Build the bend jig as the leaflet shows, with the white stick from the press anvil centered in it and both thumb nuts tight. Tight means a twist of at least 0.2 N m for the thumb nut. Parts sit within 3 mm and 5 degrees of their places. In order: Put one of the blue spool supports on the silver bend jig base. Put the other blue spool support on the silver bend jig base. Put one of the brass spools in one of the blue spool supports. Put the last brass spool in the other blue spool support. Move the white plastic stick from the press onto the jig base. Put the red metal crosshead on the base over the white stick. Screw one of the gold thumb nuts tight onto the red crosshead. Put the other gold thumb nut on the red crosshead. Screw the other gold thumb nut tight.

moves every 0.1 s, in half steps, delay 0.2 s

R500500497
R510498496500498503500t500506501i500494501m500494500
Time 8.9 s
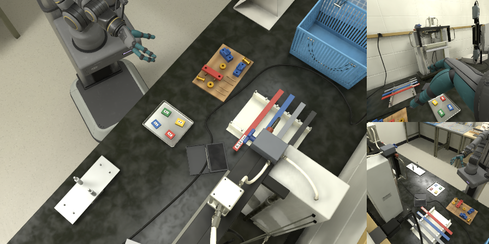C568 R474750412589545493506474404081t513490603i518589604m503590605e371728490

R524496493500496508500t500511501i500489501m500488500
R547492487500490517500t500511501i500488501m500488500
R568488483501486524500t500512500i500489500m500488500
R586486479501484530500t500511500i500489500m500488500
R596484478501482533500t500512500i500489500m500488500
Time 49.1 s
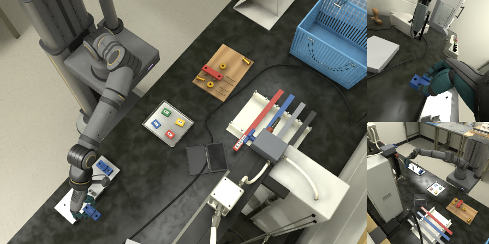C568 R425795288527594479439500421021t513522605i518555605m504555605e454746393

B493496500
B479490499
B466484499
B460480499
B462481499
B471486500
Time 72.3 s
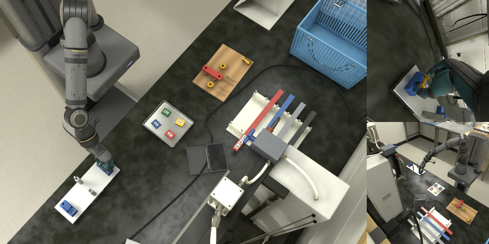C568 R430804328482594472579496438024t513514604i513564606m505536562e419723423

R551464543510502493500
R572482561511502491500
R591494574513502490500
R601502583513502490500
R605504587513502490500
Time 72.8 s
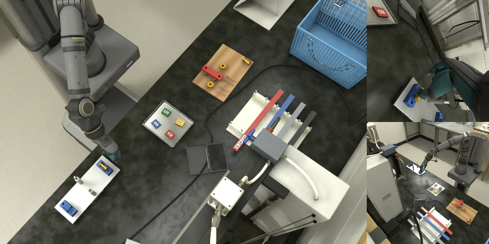C568 R439797335486596477578496437027t513512604i513567606m505536562e414720430

R606504589515502489500
R607504591515502489500
R609504590515502489500
R609504590514502487500
R609502590514504487500
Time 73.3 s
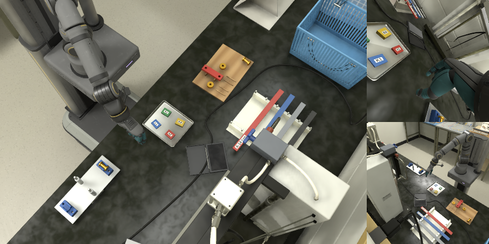C568 R460798352493599487577497436027t513512604i513567606m505536562e407719435

R607502591514504487500
R607502591515502489500
R607504591515502489500
R607506591515502489500e550506526
R607506591516502487500e555510531
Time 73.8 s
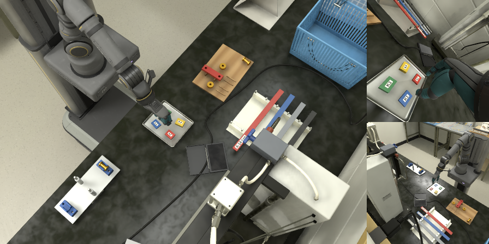C568 R482798370500600496575497434027t513512604i513567606m505536562e409719436

R607504591514502487500
R606504589514502487500
R606504589514502487500
R607504591515502489500
R607504591515502489500
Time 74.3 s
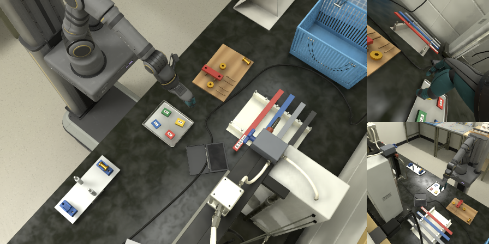C568 R504799388508600505574498433027t513512604i513567606m505536562e420721442

R607506591515502489500
R607506591514502487500
R606506589514502487500
R606506589514502487500
R606506589514502487500
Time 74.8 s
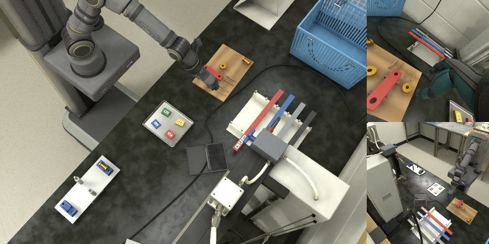C568 R526800406516598515573499431027t513512604i513567606m505536562e432726448

R606504589514502487500
R603504588514502487500
R597504584514502487500
R583504571513502490500
R563504556
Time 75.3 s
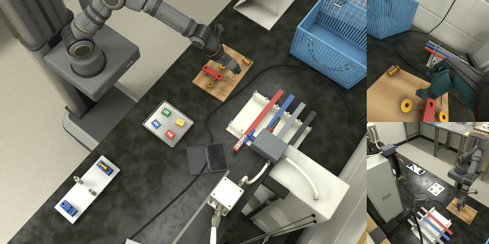C568 R548801424523594523572499430027t513512604i513567606m505536562e444735454

R538502534507500495500
R520500515
hold
hold
hold
